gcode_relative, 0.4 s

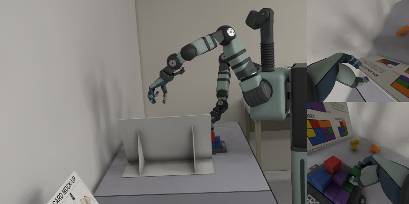R 384 7 58, -17 47 -86, 93 38 2, 21, tips 14 22 104, 20 56 105, 5 56 105, -8 37 47. L 468 402 335, -1 0 -100, -100 -1 1, 35, tips 13 -16 104, 20 -63 105, 5 -63 105, -8 -34 55. Base. Camera -262 1930 655, 44 -88 -19, -90 -43 -8

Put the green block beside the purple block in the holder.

T1 G91 G1 X-0.3 Y0.1 Z-0.6 A0.0 B0.0 C0.0 S26.8
T1 M100 (thumb) -0.6 -17.6 4.1
T1 M100 (index) 1.0 11.5 2.1
T1 M100 (middle) 0.7 10.2 2.8
